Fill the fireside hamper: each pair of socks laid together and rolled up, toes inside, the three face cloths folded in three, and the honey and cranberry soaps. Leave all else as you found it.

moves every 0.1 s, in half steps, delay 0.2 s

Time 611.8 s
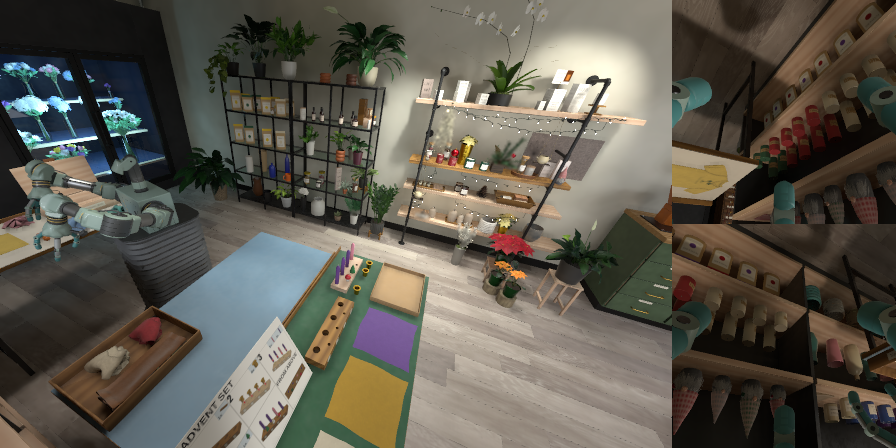C531 R149676519506589455592477468110t500437647i555532647m446532647e097651590 L200689476467593486566512426109t500563647i554469647m446469647e285645469

B501492552
B501493546
B501494540
B501495534
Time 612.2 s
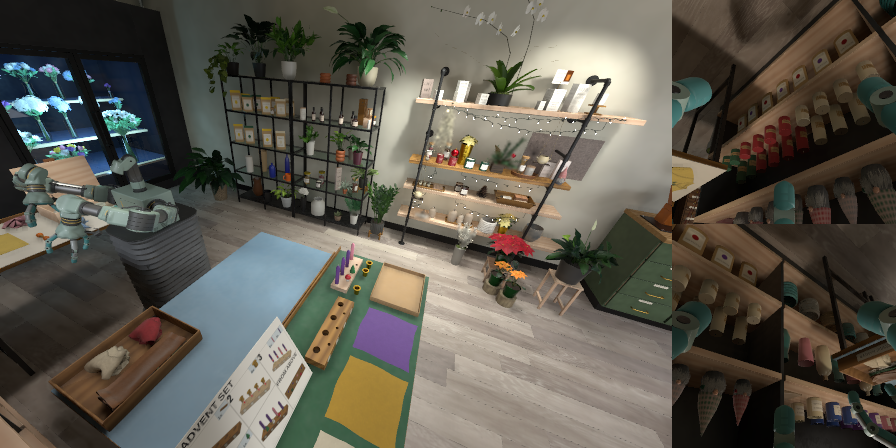C531 R158676507513589457596477483110t500437647i555532647m446532647e096651569 L216689473470593481577513437109t500563647i554469647m446469647e302646481

B501496528
B500497521
B500498514
B500499507
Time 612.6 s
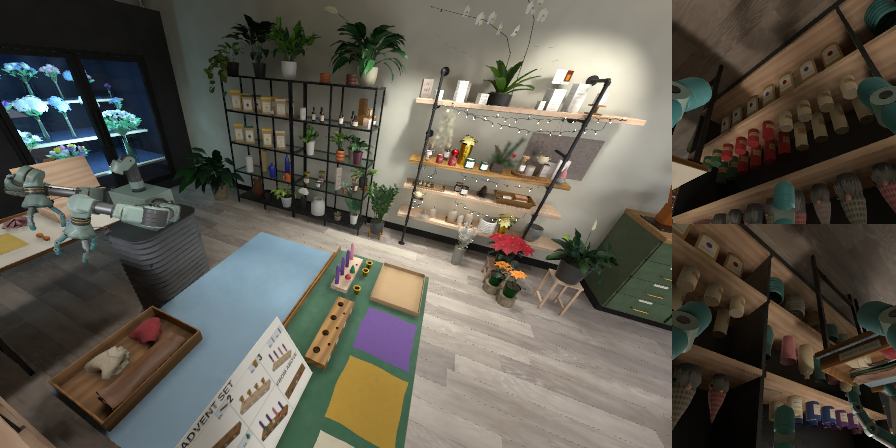C531 R164676502518589458597477492110t500437647i555532647m446532647e097651556 L225689473471593478582512445109t500563647i554469647m446469647e310645489

hold
hold
L501494504499498501500
L504470510497490506500
L507442515497480511500
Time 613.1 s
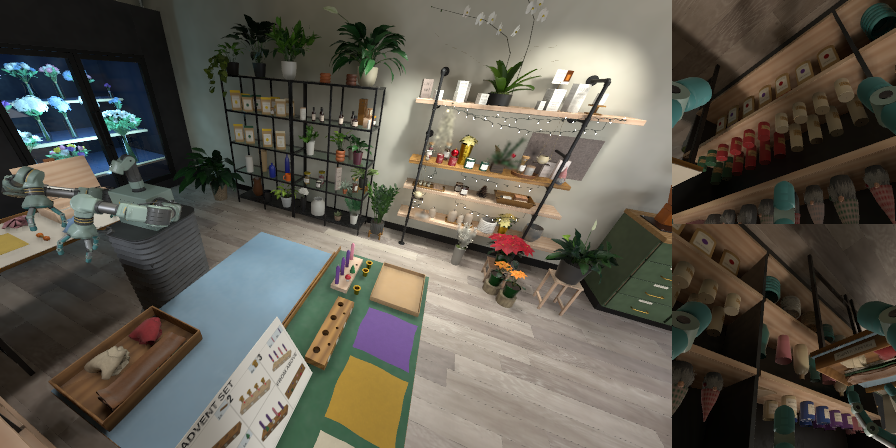C531 R166676501518589459597477494110t500437647i555532647m446532647e097651553 L227689473472593478583512446109t500563647i554469647m446469647e312645492

L510422518496472516500
L510418521496470516500
L512420523496470516500
L509424520496472516500
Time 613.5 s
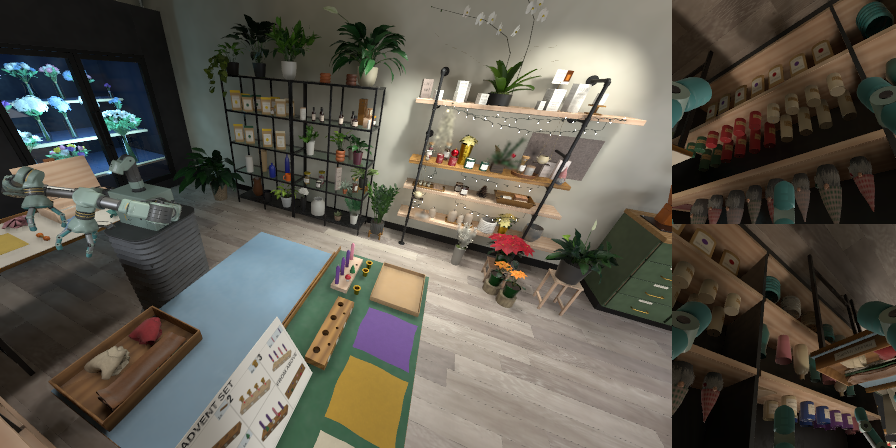C531 R166676501518589459597477494110t500437647i555532647m446532647e097651553 L228681475469591474588517455109t500563647i554469647m446469647e314643494

L506448514497482511500
hold
L501494504500498500500
L501498501
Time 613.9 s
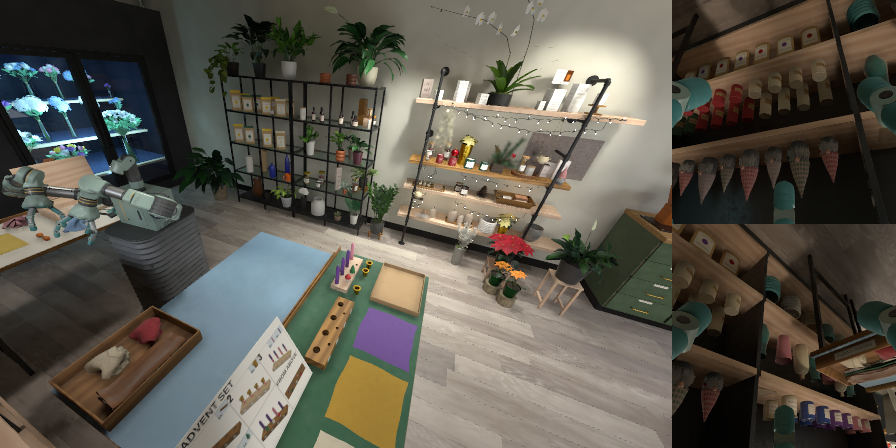C531 R166676501518589459597477494110t500437647i555532647m446532647e097651553 L229668478466587466592524470109t500563647i554469647m446469647e316637498

hold
hold
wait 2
L499496501
hold
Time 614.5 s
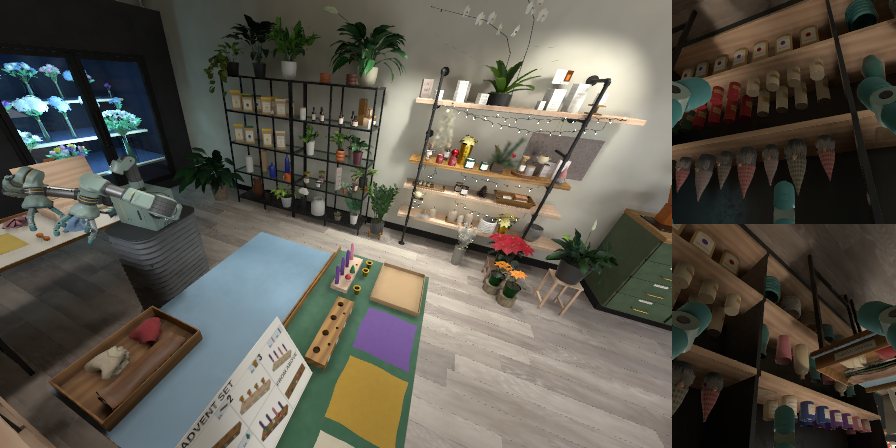C531 R166676501518589459597477494110t500437647i555532647m446532647e097651553 L229667478466587465592524470109t500563647i554469647m446469647e316637499

hold
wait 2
B496501502
B490502504
L503498506 B481503506
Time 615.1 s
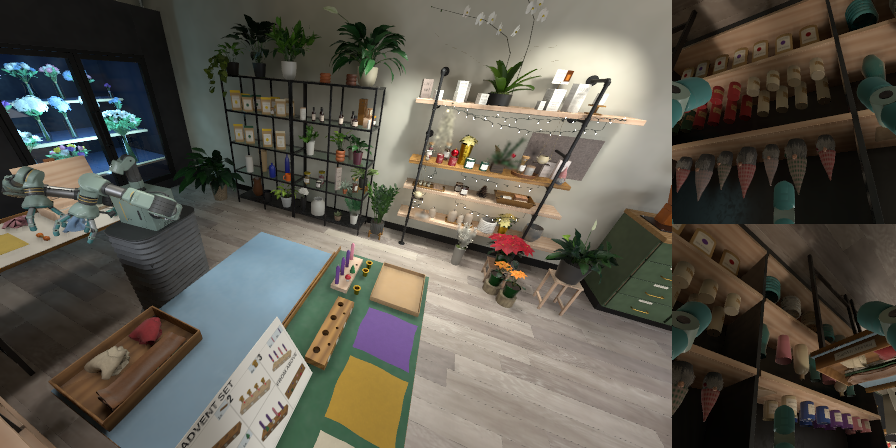C531 R166676501518589459597477494110t500437647i555532647m446532647e097651553 L229667478466588465592524470109t500563647i554469647m446469647e316637499

B474504508
B466505511
B459506514
B452507516
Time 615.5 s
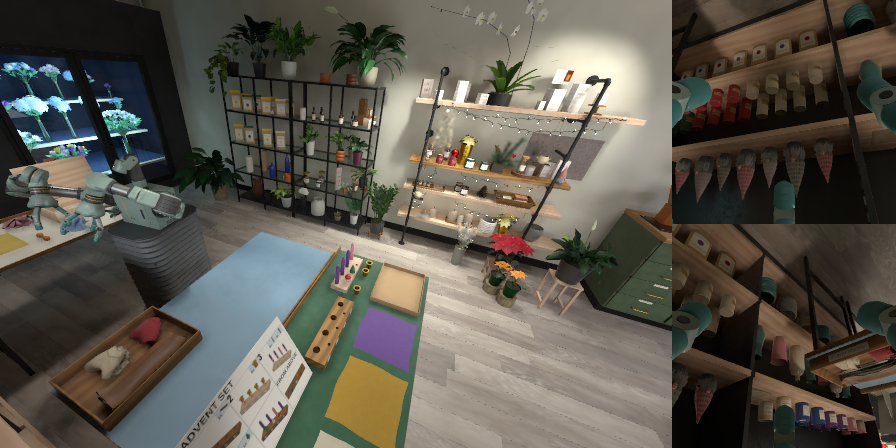C531 R170676505519589459597477495110t500437647i555532647m446532647e101651557 L234667483467588465593524472109t500563647i554469647m446469647e320637506

B446508518
B441508520
B437509521
B433510523
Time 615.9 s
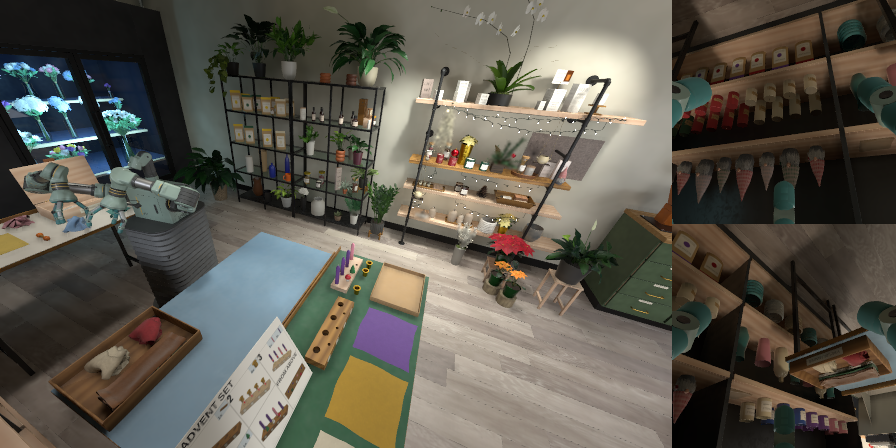C531 R182676521521589460597477500110t500437647i555532647m446532647e110651569 L246667502468588463594524476109t500563647i554469647m446469647e332637528

B429510524
B426510525
B425510525
B425511525
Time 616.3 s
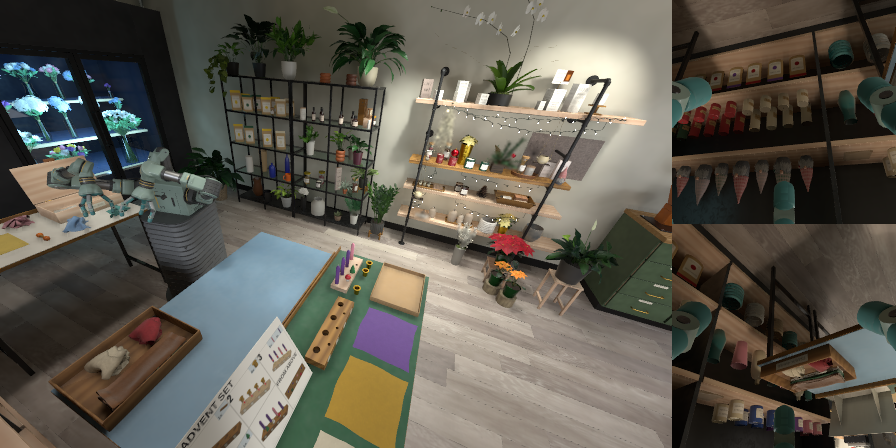C531 R198676543523589461597477506110t500437647i555532647m446532647e123651586 L264667528471588462595524482109t500563647i554469647m446469647e347637560

B425511525
B426510525
B427510524
B430510523
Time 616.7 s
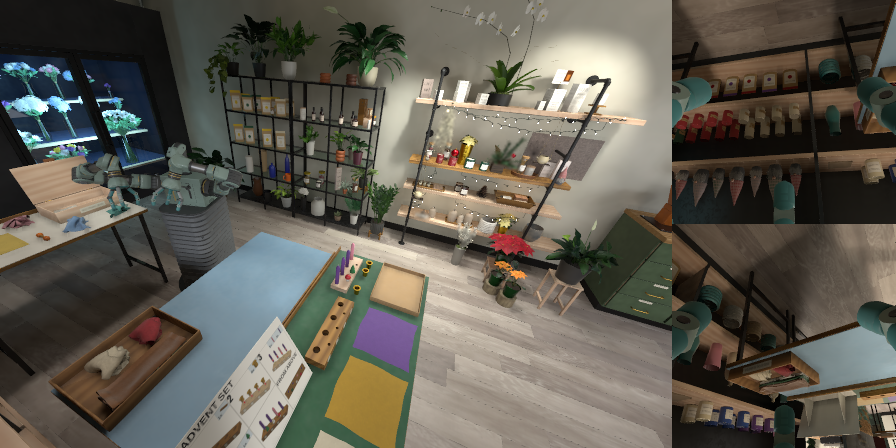C531 R214676570526589463597477513110t500437647i555532647m446532647e137651607 L281667560474587459596524489109t500563647i554469647m446469647e361637597

B434510522
B438509521
B443508519
B449507517
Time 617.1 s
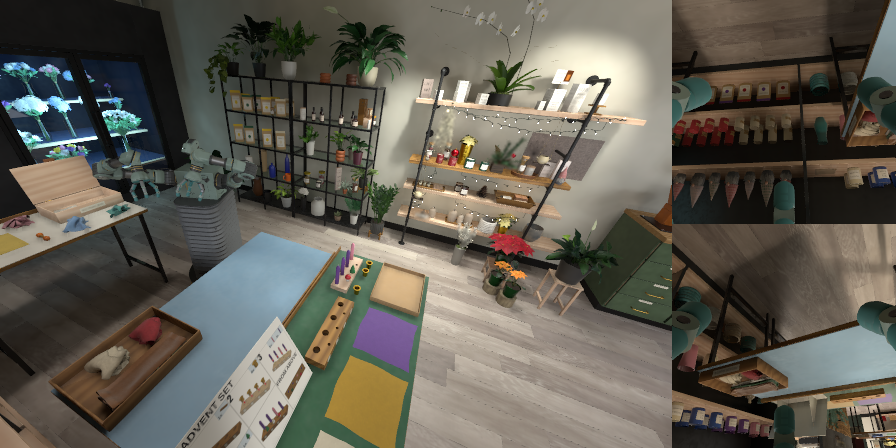C531 R227675596528589465595477519110t500437647i555532647m446532647e148651628 L295667591476587458597524495109t500563647i554469647m446469647e373637633

B455506515
B462506513
B469505510
B476504508
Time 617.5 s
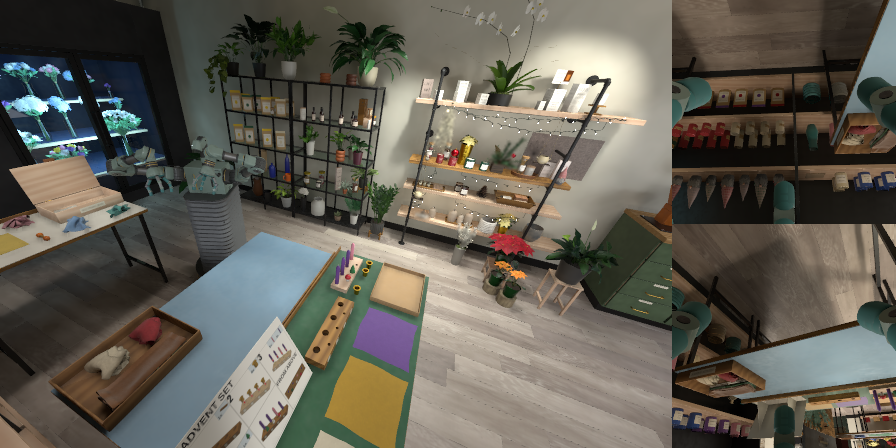C531 R236676616530589466594477524110t500437647i555532647m446532647e155651644 L303667614478587456597524500109t500563647i554469647m446469647e379637660

B484502505
B492501503
B498503503
B499508508
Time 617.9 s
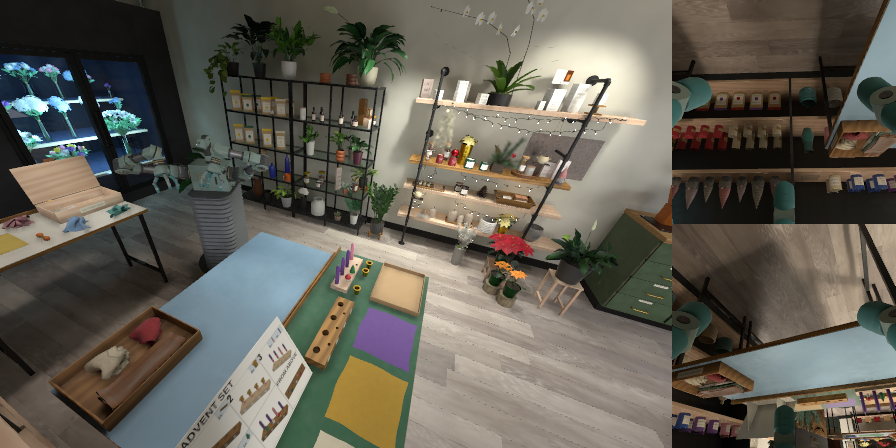C531 R240676626531589467594477526110t500437647i555532647m446532647e158651652 L307667626479587456597524503109t500563647i554469647m446469647e382637673

B499515516
B497523525
B496530532
B494537540
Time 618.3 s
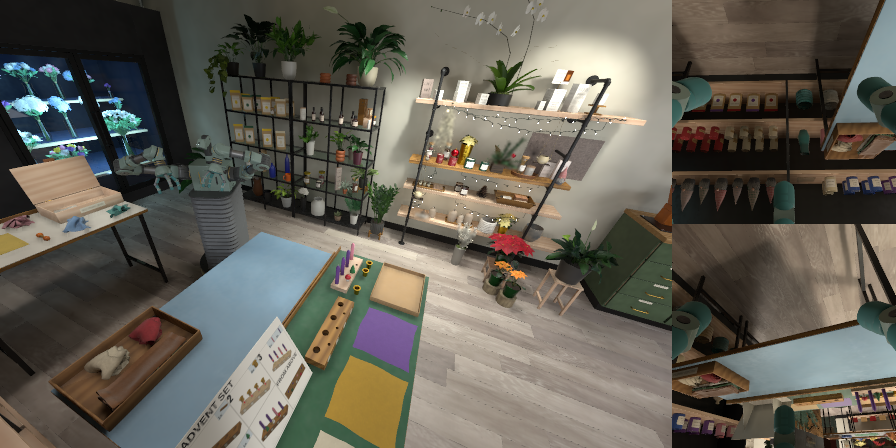C531 R244676625532589468593477528110t500437647i555532647m446532647e163651650 L311667626481588456597523505109t500563647i554469647m446469647e386637677

B493544547
B492550553
B491554558
B490559564
